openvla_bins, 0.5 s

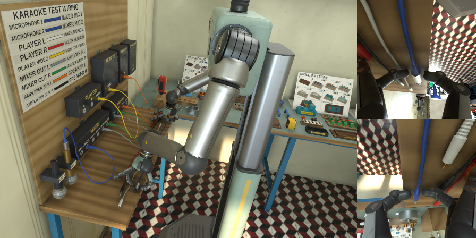R -71 8 1681, -15 58 80, -99 -15 -8, 19, tips 0 -19 128, 23 103 129, 0 18 130, -23 102 129. L -186 303 1122, -29 95 10, 92 31 -23, 27, tips 0 23 126, 23 -102 130, 0 -22 130, -23 -102 129. Base. Camera 821, 9 -87 -48

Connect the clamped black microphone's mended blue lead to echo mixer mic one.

128 128 128 128 128 128 14 128 133 128 128 126 129 128 121 128 128 128 128 128 128 128 128 128 128 32 128 125 128 128 128 128 128 135 128 128 128 128 128 128 128
